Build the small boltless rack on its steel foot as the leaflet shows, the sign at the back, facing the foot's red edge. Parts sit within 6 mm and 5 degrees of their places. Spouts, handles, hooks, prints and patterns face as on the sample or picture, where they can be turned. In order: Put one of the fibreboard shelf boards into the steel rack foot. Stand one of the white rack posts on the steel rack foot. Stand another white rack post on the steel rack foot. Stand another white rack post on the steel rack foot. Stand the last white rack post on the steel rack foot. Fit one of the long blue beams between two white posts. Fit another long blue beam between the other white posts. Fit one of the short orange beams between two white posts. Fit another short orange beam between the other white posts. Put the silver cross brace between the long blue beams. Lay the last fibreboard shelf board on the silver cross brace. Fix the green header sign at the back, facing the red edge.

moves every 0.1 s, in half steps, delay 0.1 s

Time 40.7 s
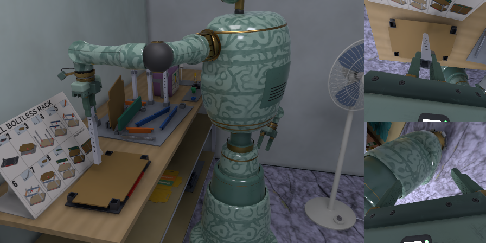C526 R614753666466587464561550561110e586656659 L417630517500600500534500594020e483571489

L456508399499486502500
L456508399497490501500e480508510
L457510401497494501500e468512514
L461514409e465514518
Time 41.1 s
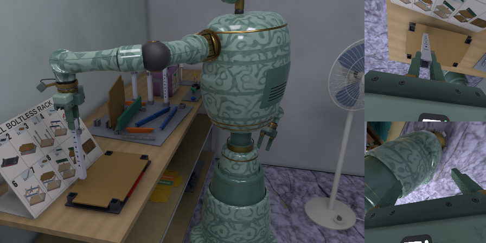C526 R614753666466587464561550561110e586656659 L409632498500600500525500597020e481571490

L472514433
L482514460
L491508484
L497502497500498500500
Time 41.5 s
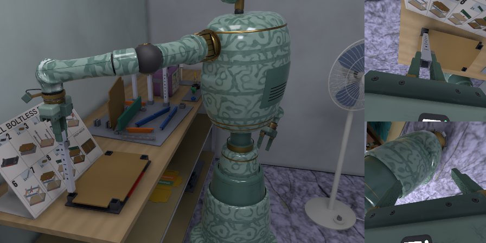C526 R614753666466587464561550561110e586656659 L403636482500600499524501597020e475573493

hold
L501498503500500500500
hold
hold
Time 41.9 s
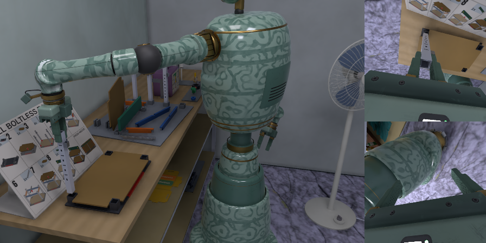C526 R614753666466587464561550561110e586656659 L403636482500600499524501597020e474573494

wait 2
L500502500
L499506502
L499512502
L501516503
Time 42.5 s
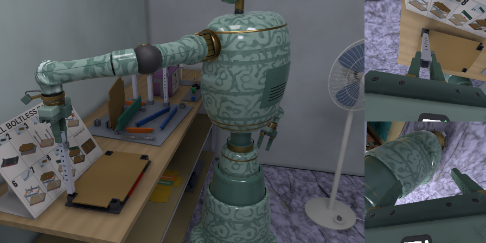C526 R614753666466587464561550561110e586656659 L403637482500600499524501597020e474573494

L502520501
L500522500
L500526500
L500526500500500500500
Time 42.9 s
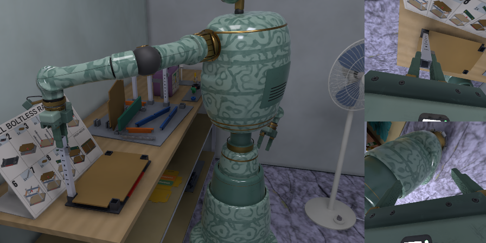C526 R614753666466587464561550561110e586656659 L403641483500600499524501597020e473575494

L500524500
L500518500
L502508501
L502502501
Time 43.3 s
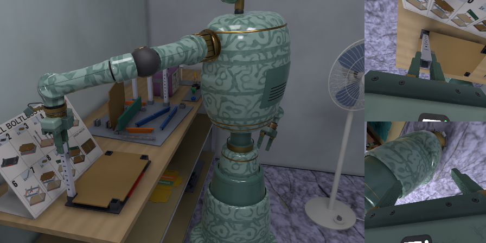C526 R614753666466587464561550561110e586656659 L403646483500600500524500597020e472576495

hold
hold
L500502500500500500526
hold
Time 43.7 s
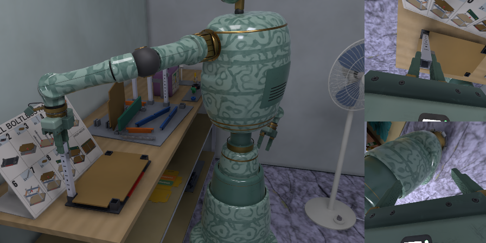C526 R614753666466587464561550561110e586656659 L403646483500600499524501597021e473576494

hold
hold
L500494500
L500484500
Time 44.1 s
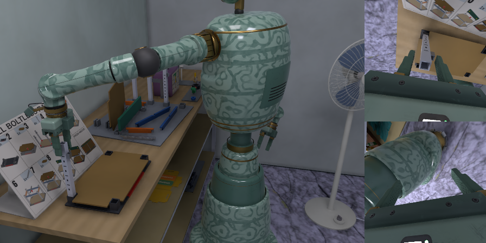C526 R614753666466587464561550561110e586656659 L403646483500600499524501597046e473576494

L500468500
L502450501
L500442519e506490496
L497446552500498500500
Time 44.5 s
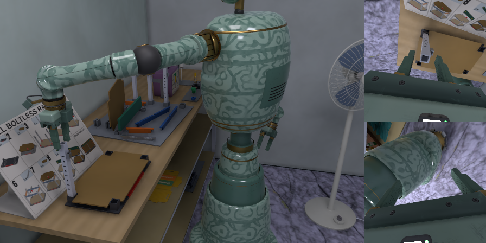C526 R614753666466587464561550561110e586656659 L403639483500600499524501597046e474574494

L493460582500496500500
L493476601501494498500
L495490610501494498500
L494500612500492500500
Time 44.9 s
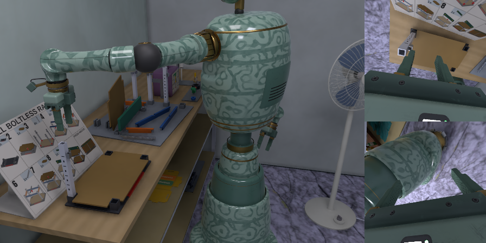C526 R614753666466587464561550561110e586656659 L401631501500600499521501598046e474572494

L493506609502492501500
L494510606502494501500
L495514589
L499514561
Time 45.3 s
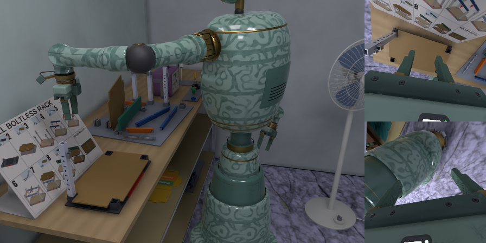C526 R614753666466587464561550561110e586656659 L400633523499600499516501599046e469574498

L501510534
L502504513
hold
hold
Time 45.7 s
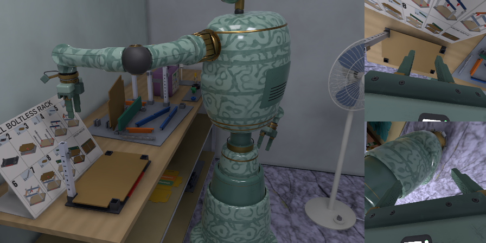C526 R614753666466587464561550561110e586656659 L399635530499600500516500599046e466575500

hold
B501499499
B504494497
B509488494
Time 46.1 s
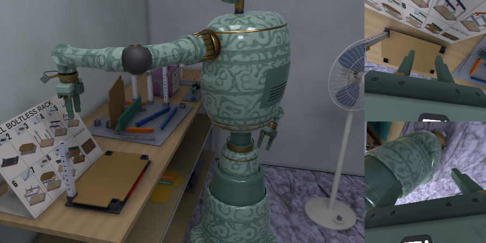C526 R614753666466587464561550561110e586656659 L399635530499600500516500599046e466575500

B514482492
B518476489
B521470486
B525465483
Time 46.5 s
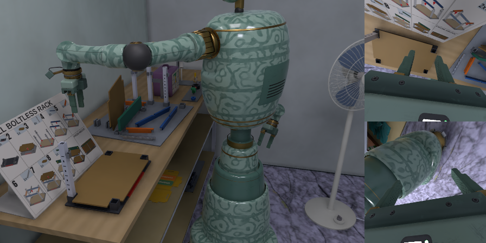C526 R617753675465587465563550560110e589656668 L399635545499600500519500598046e465575511

B528461481
B531457479
B533454478
B535452477
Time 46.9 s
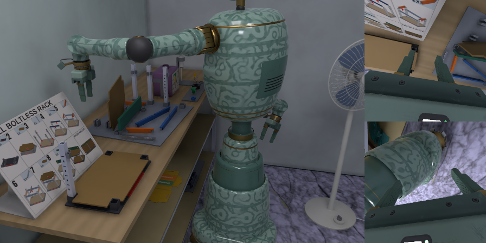C526 R625753693463587467566550556110e596656686 L400635576499600500524500597046e464575536

B536451476
B536450476
B536450476
B535451477
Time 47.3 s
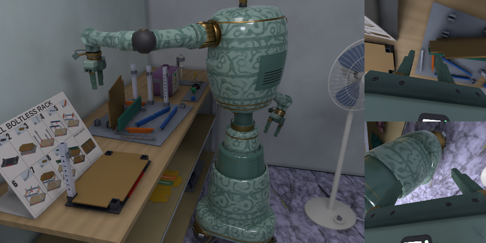C526 R637753714460587470570550551110e607656709 L404635613499600500531500595046e464575569

B533453478
B531456479
B529460480
B526464483
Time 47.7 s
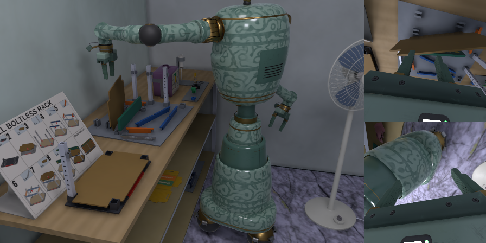C526 R647753731459587472573550547110e619656730 L409634644499600500537500593046e467575600

B523469485
B519475488
B515480490
B510486493
